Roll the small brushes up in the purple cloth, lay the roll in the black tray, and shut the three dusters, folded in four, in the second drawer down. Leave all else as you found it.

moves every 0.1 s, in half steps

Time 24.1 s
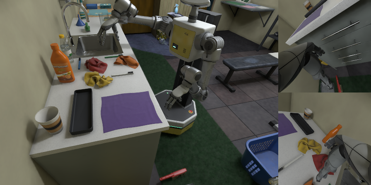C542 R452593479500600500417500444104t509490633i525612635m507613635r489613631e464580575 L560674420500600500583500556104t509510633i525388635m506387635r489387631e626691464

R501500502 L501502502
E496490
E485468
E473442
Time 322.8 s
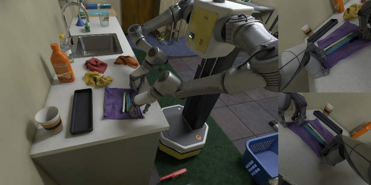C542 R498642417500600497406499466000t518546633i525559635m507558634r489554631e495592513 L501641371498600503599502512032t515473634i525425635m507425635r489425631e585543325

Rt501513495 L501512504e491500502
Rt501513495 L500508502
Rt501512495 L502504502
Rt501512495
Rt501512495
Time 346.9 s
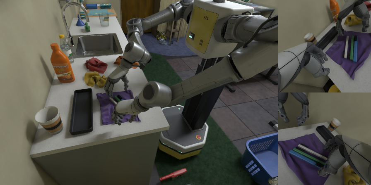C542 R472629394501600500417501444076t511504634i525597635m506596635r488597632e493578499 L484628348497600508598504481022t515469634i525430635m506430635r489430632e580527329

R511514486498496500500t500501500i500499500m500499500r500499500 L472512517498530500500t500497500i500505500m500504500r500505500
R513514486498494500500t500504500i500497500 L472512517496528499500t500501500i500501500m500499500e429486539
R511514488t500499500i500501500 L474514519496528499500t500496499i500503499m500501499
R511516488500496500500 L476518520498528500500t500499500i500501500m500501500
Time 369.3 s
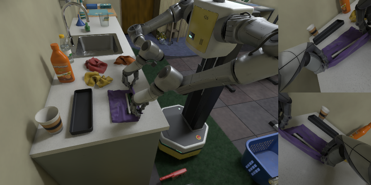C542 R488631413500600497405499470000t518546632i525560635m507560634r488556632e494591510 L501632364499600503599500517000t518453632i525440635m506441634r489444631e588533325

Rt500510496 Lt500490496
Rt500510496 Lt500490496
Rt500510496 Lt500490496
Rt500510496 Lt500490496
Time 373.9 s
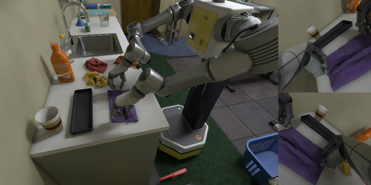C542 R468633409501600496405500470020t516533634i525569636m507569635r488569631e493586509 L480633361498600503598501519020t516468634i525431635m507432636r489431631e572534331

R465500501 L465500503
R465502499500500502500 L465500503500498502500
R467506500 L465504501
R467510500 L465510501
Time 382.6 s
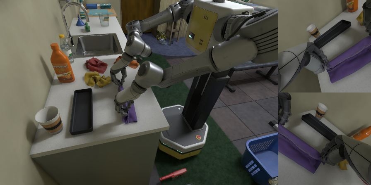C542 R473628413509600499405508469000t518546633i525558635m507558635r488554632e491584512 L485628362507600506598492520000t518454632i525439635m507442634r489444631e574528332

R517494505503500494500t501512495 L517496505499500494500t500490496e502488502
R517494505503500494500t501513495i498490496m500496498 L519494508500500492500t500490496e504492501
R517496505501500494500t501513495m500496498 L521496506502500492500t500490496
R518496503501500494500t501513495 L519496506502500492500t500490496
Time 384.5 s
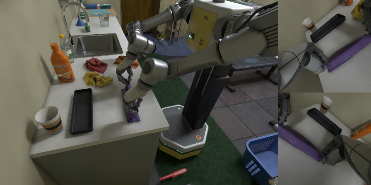C542 R483627415522598503407522470000t518546633i524558635m506557635r488553632e492585511 L496627364520598508596479520000t518454632i525439635m507442634r489444631e577524331

R506504503t501513495 L506502503t500490496
R509506504t501513495 L511506506500500498500t500490496
R513506505500500498500t501513495e498494498 L517508507t500490496
R515508507t501513495 L519510508501500496500t500490496e505508495
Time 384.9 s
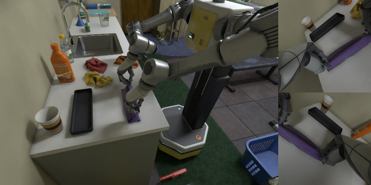C542 R485628415522597503407522470000t518546633i524558635m506557635r488553632e492585511 L498628365521597508595478520000t518454632i525439635m507442634r489444631e578524331

R515510507502500498500t501513495 L519510506t500490496e507512493
R517512505t501513495 L519512506501500496500t500490496e505512495
R515514505501500496500t501513495 L517514507t500490496
R513516505t501513495 L517514507500500498500t500490496
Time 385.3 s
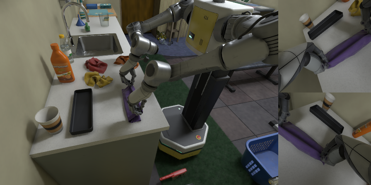C542 R488631416524597504408524470000t518546633i524558635m506557635r488553632e492587511 L501630366523597508595476520000t518454632i525439635m507442634r489444631e580527330

R511516506500500498500t501513495 L515516507t500490496
R511516506t501513495 L515518507498500498500t500490496
R509518504500500498500t501513495 L513518505t500490496
R507520503t501513495 L509518504500500498500t500490496
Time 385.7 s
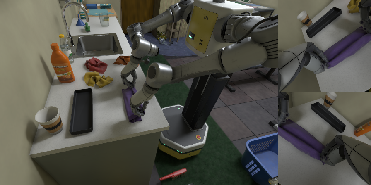C542 R490634417525597505408525470000t518546633i524558635m506557635r488553632e493589511 L504634366524597508595474520000t518454632i525439635m507442634r489444631e580529329

R506520503t501513495 L507520503t500490496
R504518503t501513495 L505520505t500490496
R504516503t501513495 L505516505t500490496
R503512505t501513495 L504512503t500490496
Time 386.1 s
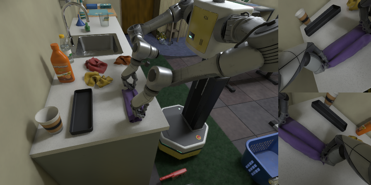C542 R491638417525597505408526470000t518546633i524558635m506557635r488553632e494591512 L505637367525596508594474520000t518454632i525439635m507442634r489444631e579531329

R501506504t501513495 Lt500490496
Rt501513495 L502502502t500490496
Rt501513495 Lt500490496
Rt501513495 Lt500490496
R504502503t501513495 L504502503500500502500t500490496
R507504503499500504500t501513495 L507504503499500504500t500490496
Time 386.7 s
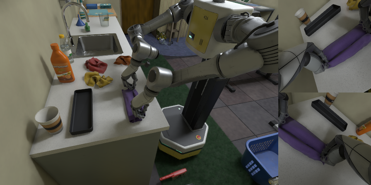C542 R491638417525597505408526470000t518546633i524558635m506557635r488553632e494591512 L505638367524597508595474520000t518454632i525439635m507442634r489444631e579532328

R511508504499500506500t501513495 L511508504499500506500t500490496
R513508505497500506500t501513495 L513510505498500508500t500490496
R509508504497500506500t501513495 L513508505498500508500t500490496
Rt501513495 Lt500490496
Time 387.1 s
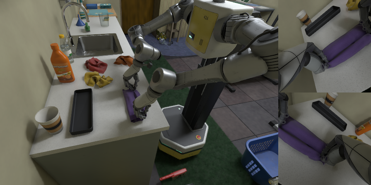C542 R492639417521598503407521470000t518546633i524558635m506557635r488553632e495593512 L507639367520598507596479520000t518454632i525439635m507442634r489444631e583535327

Rt501513495 Lt500490496
Rt501513495 Lt500490496
Rt501513495 Lt500490496
R504500503t501512495i499491496 L504502503t500491497i499508498r500499500
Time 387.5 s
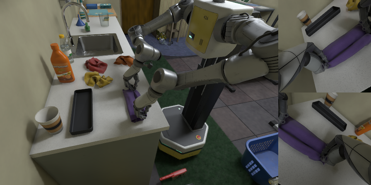C542 R492640417521598503407521470000t518546633i524558635m506557635r488553632e495593513 L507639367519598507596480520000t518454632i525439635m507442634r489444631e583535326

R507500505t500503498i500498499m500502500r500506500 L506502503t499499499i499502499m500497500r500494501
R509502506t498491500i500509500m500511500r500513500 L506502503500500498500t498511501i500493500m500490500r500488501
Rt497483501i500515500m500513500r500517501 Lt497517502i500488501m500486501r500484500
Rt497483502i500515501m500512501r500510499 L501502504t497517502i501488501
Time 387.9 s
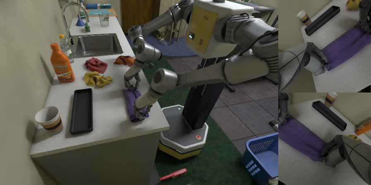C542 R493640418521598503407521470011t517538633i525565635m506566635r488565632e495594513 L508640367520598508596479520013t516463633i524433635m507433635r489433632e583535326

Rt498490501i500508501r500508500 Lt498509501i500494501
Ri500502500
Rm500501500
hold
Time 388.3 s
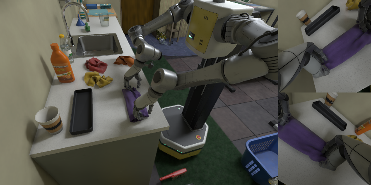C542 R493640418521598503407521470028t515528634i525573635m506573635r488573632e495594513 L508640367520598508596479520028t515472634i524428636m507427635r489427631e583535327

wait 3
R500488502500500502500 L500488500500502502500
R498474502499502504500t500499500i500502500m500502500r500502500 L499476496499504506500t500501500i500499500m500499500r500499500
R496464501498502508500t499495500i500505500m500505500r500506500 L496466487498508510500t499504500i500495500m500495500r500495500
R496462499498500512500t499492500i500509500m500508500r500509500 L494464478499510514500t499507500i500492500m500492500r500492500
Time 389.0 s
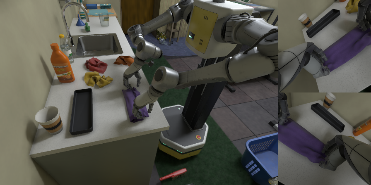C542 R492635417518598502406518471032t515527634i525575635m506575635r488575632e494592512 L507635366517598507597482517031t515473634i524426636m507426635r489425631e586534326

R497466495495498513500t498490500i500510500m500510500r500511500e491474492 L492472470500516520500t499509500i500490500m500491500r500491500
R498476491495500513500t498489500i500511500m500511500r500511500 L491484464499518524500t499507500
R498484489497500516500t498489500i500511500m500511500r500511500 L490492459501520527500
R498486489497500516500t499491500i500509500m500509500r500509500 L490494455501520527500m500499500
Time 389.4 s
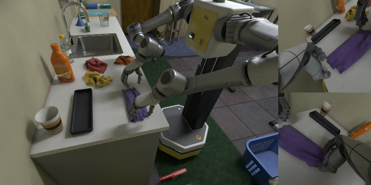C542 R491630415508600500405508470058t513514634i525588635m506588636r488589632e493588511 L504631358502600505600498505049t513482634i525416636m507417635r489416631e597535323

R496486489497500516500 L490494455501520527500
R498486489495500515500 L490496455501520529500
R498488489495500515500 L490498457501522529500
R498488489495500515500 L492500458501522527500
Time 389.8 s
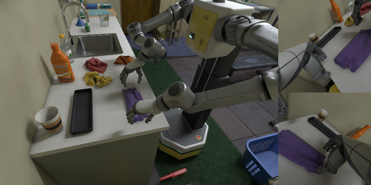C542 R490626412497600497405496470068t512509634i525593635m506593636r488594632e493587508 L500629349483598506598517489050t513482634i525416636m507417635r489416631e607542321

R498492489497500514500 L489506461503520525500
R500494488498500512500 L489512463505520525500
R501496486498500510500 L488516465507520526500
R501498486498500510500 L486518465507520526500
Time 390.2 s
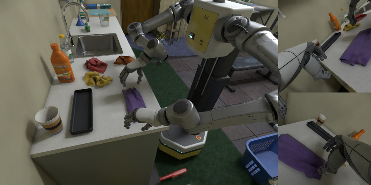C542 R489625409488599495405487470068t512509634i525593635m506593636r488594632e494586505 L497631341468594513591534476050t513482634i525416636m507417635r489416631e615560320

R503500486498500510500 L484520466507520526500
R503498486498500510500 L484522468509520526500e497594516
R501498486498500510500e502488480 L484522468509518526500
R501498486498500510500e502488480 L484522468507518526500
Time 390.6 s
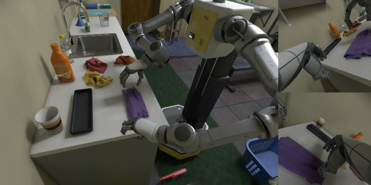C542 R489624406481598494407480470068t512509634i525593635m506593636r488594632e495586501 L493634334454586523578552465050t513482634i525416636m507417635r489416631e616578323

R502500488497500507500e503494482 L486516475506516522500
R503500493497500506500e502496488 L491514484505512515500
R502500498499500504500 L495506493502506509500
L498502500
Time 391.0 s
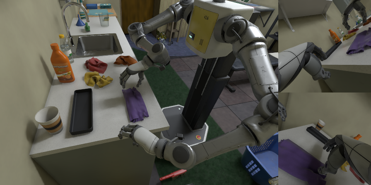C542 R489624403477597493408476471068t512509634i525593635m506593636r488594632e495585499 L491637330447579531568562461050t513482634i525416636m507417635r489416631e611587326

hold
hold
R501506494501500496500t500501500i500498500m500499500r500499500
R501514484502502492500t500503500r500497500
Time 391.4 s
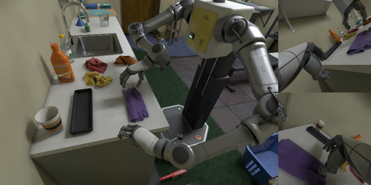C542 R489624403478597493407477471068t512509634i525593635m506593636r488594632e495585499 L490637330447579531568562461050t513482634i525416636m507417635r489416631e611587326

R501522472503502486500t500508499i500495500m500498499
R501526465503502482500t500499500i500499500m500499500
R501528465503504482500t500506500i500496500m500497500
R500532467505504483500t500498500i500501500m500499500
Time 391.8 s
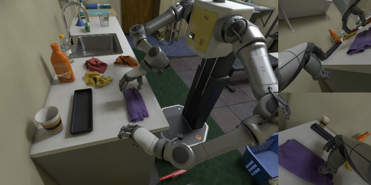C542 R489629396489599497405488472062t512512634i525590635m506591635r488592632e499587492 L490637329447579531568562461050t513482634i525416636m507417635r489416631e611587326

R501538474503502484500t500499500
R499540482502502488500e513504476
R500536490502502492500
R499526494501502494500
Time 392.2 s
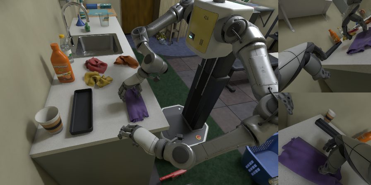C542 R489637391498600500404498474063t512512634i525590635m506591635r488592632e502588487 L490637330447579531568562461050t513482634i525416636m507417635r489416631e611587326

R500514498
hold
hold
hold
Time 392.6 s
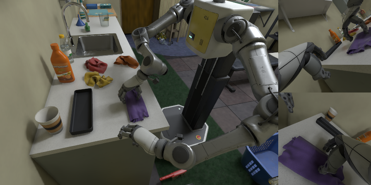C542 R489639390500600500403500474063t512512634i525590635m506591635r488592632e502589487 L490637330447579531568562461050t513482634i525416636m507417635r489416631e611587326

R502504502
R502508502
R502512502
R502512502
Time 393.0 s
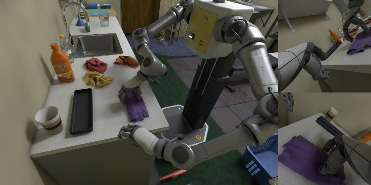C542 R489641390500600500403500474063t512512634i525590635m506591635r488592632e503590487 L490637330447579531568562461050t513482634i525416636m507417635r489416631e611587326

R502512502
R502510502498502500500
R502508502
R502504502500500500500
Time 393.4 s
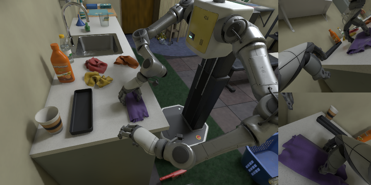C542 R489643390500600499403500475063t512512634i525590635m506591635r488592632e503591487 L490637330447579531568562461050t513482634i525416636m507417635r489416631e611587326

hold
hold
R501502504
R501504504
hold
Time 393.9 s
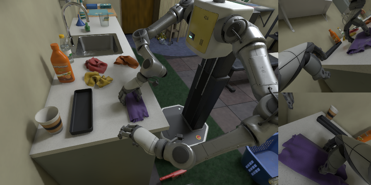C542 R489643391500600500403500475063t512512634i525590635m506591635r488592632e503591487 L490637330447579531568562461050t513482634i525416636m507417635r489416631e611587326

hold
hold
Rt501503500i500496500m500497500r500497500
Rt501505500i500495500m500495500r500495500
Ri500495500
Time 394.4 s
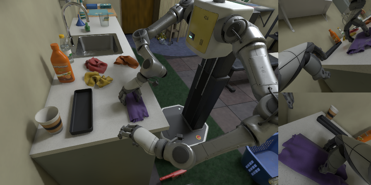C542 R489643391500600500403500475056t513515634i525586635m506587635r488588632e503591487 L490637330447579531568562461050t513482634i525416636m507417635r489416631e611587326

Rt501504500i500495500m500495500r500495500
Rt501504500i500495500m500495500r500495500
Ri500495500m500495500r500495500
Rt501504500i500495500m500495500r500494500
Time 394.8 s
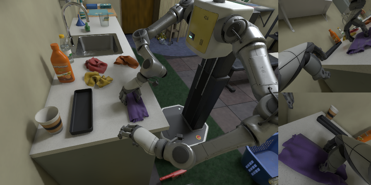C542 R489643391500600500403500475046t513519634i525581635m506581635r488582632e503591487 L490637330447579531568562461050t513482634i525416636m507417635r489416631e611587326

Rt501504500i500495500m500495500r500494500
Rt501504500i500495500m500495500r500494499
Rt501505500i500495500m500495500r500494499
Rt500501500i500495500m500495500r500494500
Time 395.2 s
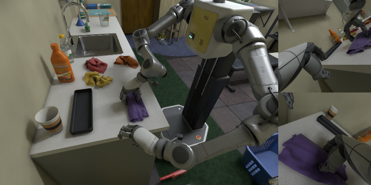C542 R489643391500600500403500475043t513518634i525577636m506577636r488576631e503591487 L490637330447579531568562461050t513482634i525416636m507417635r489416631e611587326

Ri500494500m500495500r500495500
Ri500493500m500494500r500495500
Ri500493500m500494500r500494499
Ri500492499m500493499r500494500
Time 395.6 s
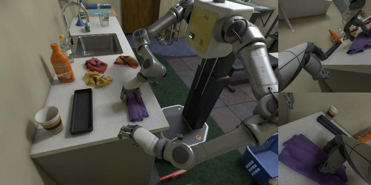C542 R489643391500600500403500475042t513514635i525573637m506572636r488571632e503591487 L490637330447579531568562461050t513482634i525416636m507417635r489416631e611587326

Rt501504500i499491499m500493499r500494500
Ri499496499m500493499r500494500
Rt501505499m500493499r500493499
Rt501505499m500496499r500493499
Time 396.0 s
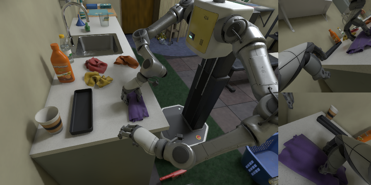C542 R489643391500600500403500475043t512510634i525570636m506568636r488565632e503591487 L490637330447579531568562461050t513482634i525416636m507417635r489416631e611587326

Rt501511499i500494498r500496499
Rt502517499i499491498m500497498
Rt502521499i499489498m500496498
Rt502520498
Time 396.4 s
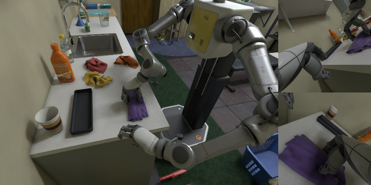C542 R489643391500600500403500475041t512511634i525569636m507567635r488564632e503591487 L490637330447579531568562461050t513482634i525416636m507417635r489416631e611587326

Rt502520498i499490497r500497499
Rt502521498i499489497m500495498r500496499
Rt502521498
Rt502521498
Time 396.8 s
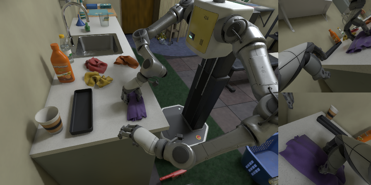C542 R489643391500600500403500475040t512511634i525568636m507567635r488564632e503591487 L490637330447579531568562461050t513482634i525416636m507417635r489416631e611587326

Rt502521498
Rt502521498
Rt502521498
Rt502521498
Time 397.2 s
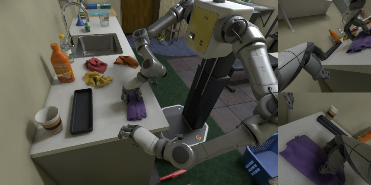C542 R489643391500600500403500475040t512511634i525568636m507567635r488564632e503591487 L490637330447579531568562461050t513482634i525416636m507417635r489416631e611587326

Rt502521498
R502500502t502521498
R502496502t502521498
R500488502t502521498
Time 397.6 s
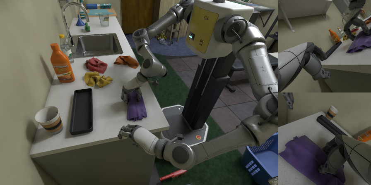C542 R489642391500600500403500475040t512512634i525568636m507567635r488564632e503591487 L490637330447579531568562461050t513482634i525416636m507417635r489416631e611587326

R500482502500498502500t502521498
R500478502t502521498
R502478502500500502500t502521498m499494499
R502478502t502521498i499489497
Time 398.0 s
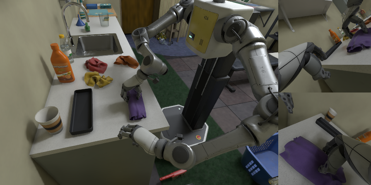C542 R489638390499600500403499474039t512512634i525568636m506567636r488564632e502590487 L490637330447579531568562461050t513482634i525416636m507417635r489416631e611587326

R500478502500500502500t502521498
R500478502t502521498e493476495
R500478502500500502500t502522498i498489497e495480495
R500480502t502522497m500494497e497484493
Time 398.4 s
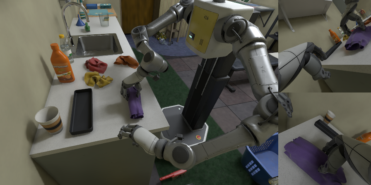C542 R488633390498600500403498474039t512512634i525567637m506567636r488564632e501586487 L490637330447579531568562461050t513482634i525416636m507417635r489416631e611587326

R502484502500500502500t502522497
R502490502t502522497i499488496m500493497
R502496502t502522497
Rt502522498
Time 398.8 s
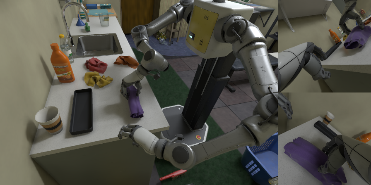C542 R488632390497600500403497474039t512511634i526567636m506566636r488564632e501586486 L490637330447579531568562461050t513482634i525416636m507417635r489416631e611587326

Rt502522498
Rt502522498
Rt502523498m500494498
Rt502523498
Rt502523498
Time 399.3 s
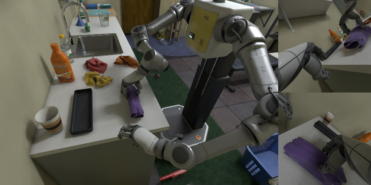C542 R488632390497600500403497474039t512511635i526567636m507566636r488564632e501586486 L490637330447579531568562461050t513482634i525416636m507417635r489416631e611587326

Rt502523497
Rt502523497
Rt502523497
Rt502523497
Rt502523497
Rt502523497
R495494503498500502500t502523497
R489486506497500504500t502523498
R478478508497500506500t502523498
